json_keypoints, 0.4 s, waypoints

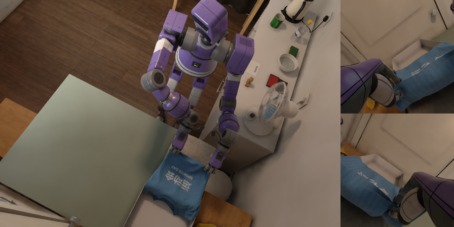R 561 41 966, 31 -5 -95, 94 -15 32, 1, tips 19 33 124, 22 50 125, 4 47 126, -13 47 122. L 591 235 966, 31 -5 -95, -94 15 -31, 0, tips 18 -44 122, 26 -59 126, 4 -59 127, -13 -52 122. Base. Camera 1031 -108 2426, -42 3 -91, -28 95 16
{"right": {"points": [523.1, 46.8, 1080.3, 551.0, 42.6, 963.2, 570.3, 39.6, 969.7], "thumb": [19.0, 32.6, 123.9], "index": [21.6, 49.6, 125.4], "middle": [3.8, 46.8, 125.5], "ring": [-12.7, 47.2, 121.6]}, "left": {"points": [553.4, 241.1, 1079.9, 581.0, 236.8, 962.8, 600.1, 233.7, 969.2], "thumb": [17.6, -43.8, 121.9], "index": [26.4, -58.9, 126.0], "middle": [4.4, -59.4, 126.6], "ring": [-13.0, -51.7, 121.8]}, "base": [0.0, 0.0, 0.000]}

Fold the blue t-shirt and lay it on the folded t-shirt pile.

{"right": {"points": [488.4, 52.1, 1053.7, 518.8, 47.4, 937.3, 537.4, 44.5, 944.0], "thumb": [19.4, 66.2, 108.6], "index": [18.0, 27.1, 113.8], "middle": [5.5, 35.8, 119.1], "ring": [-12.7, 47.1, 121.5]}, "left": {"points": [519.6, 247.3, 1053.3, 550.1, 242.3, 936.9, 568.7, 239.3, 943.6], "thumb": [19.8, -69.8, 108.0], "index": [20.2, -38.7, 116.7], "middle": [4.6, -46.3, 119.9], "ring": [-12.8, -50.7, 121.3]}, "base": [0.1, -0.1, 0.000]}
